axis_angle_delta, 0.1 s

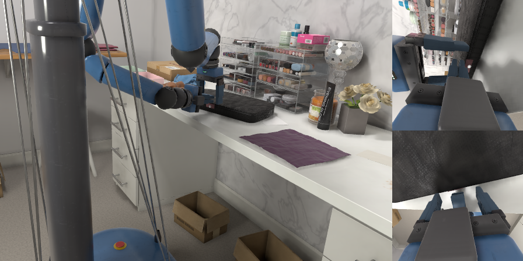R 454 154 811, 11 2 -99, 24 -97 0, 85. L 450 153 810, 96 24 -14, -14 -4 -99, 6. Base. Camera -298 -920 1126, 52 79 -32, 85 -53 6

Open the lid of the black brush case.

right position: 0.0 0.0 0.0
left position: 0.0 0.0 0.0; rotation: 0.96 0.27 0.04 0.1; gripper: 0.0
base: 0.0 0.0 0.0
